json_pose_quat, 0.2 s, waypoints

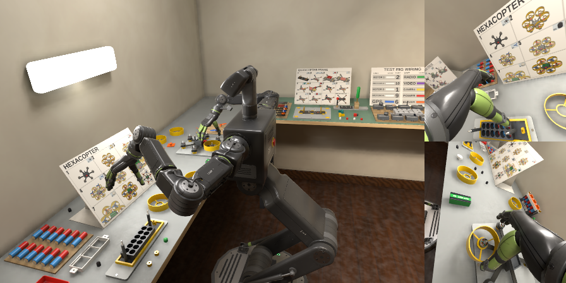R 338 -305 914, -2 4 -100, 55 84 2, 96, tips 15 -15 121, 22 112 121, 3 110 123, -12 111 119, -27 104 102. L 401 398 1009, 0 -1 -100, -94 -35 0, 96, tips 15 12 123, 21 -106 124, 4 -106 125, -13 -107 122, -28 -104 102. Base. Camera -305 1207 1590, 36 -85 -39, -93 -36 -8
{"right": {"position": [0.338, -0.305, 0.914], "rotation": [0.014, -0.286, -0.958, -0.017], "gripper": 0.096, "thumb": [0.015, -0.015, 0.121], "index": [0.022, 0.112, 0.121], "middle": [0.003, 0.110, 0.123], "ring": [-0.012, 0.111, 0.119], "little": [-0.027, 0.104, 0.102]}, "left": {"position": [0.401, 0.398, 1.009], "rotation": [0.003, 0.821, -0.571, 0.001], "gripper": 0.096, "thumb": [0.015, 0.012, 0.123], "index": [0.021, -0.106, 0.124], "middle": [0.004, -0.106, 0.125], "ring": [-0.013, -0.107, 0.122], "little": [-0.028, -0.104, 0.102]}, "base": [0.000, 0.000, 0.000]}

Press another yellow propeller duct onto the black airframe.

{"right": {"position": [0.357, -0.289, 0.951], "rotation": [0.012, -0.342, -0.940, -0.013], "thumb": [0.015, -0.017, 0.120], "index": [0.021, 0.112, 0.121], "middle": [0.004, 0.111, 0.122], "ring": [-0.012, 0.112, 0.119], "little": [-0.028, 0.108, 0.099]}, "left": {"rotation": [0.004, 0.821, -0.571, 0.001]}}
